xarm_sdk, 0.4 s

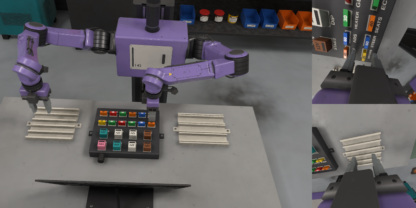R 481 -414 148, 0 0 -100, 2 -100 0, 46. L 401 20 61, 0 0 -100, -100 -2 0, 48. Base. Camera 1230 15 1030, -68 2 -74, -3 100 5
right.set_servo_cartesian([480.6, -414.2, 147.6, -180.0, 0.0, 1.0])
right.set_gripper_position(414)
left.set_servo_cartesian([401.2, 20.2, 60.7, 179.9, 0.1, -88.8])
left.set_gripper_position(432)
base.move(0.0, 0.0, 0.0)

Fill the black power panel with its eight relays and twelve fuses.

left.set_servo_cartesian([400.8, 36.1, 98.8, 180.0, 0.0, -88.8])
base.move(0.3, 0.0, 0.0)
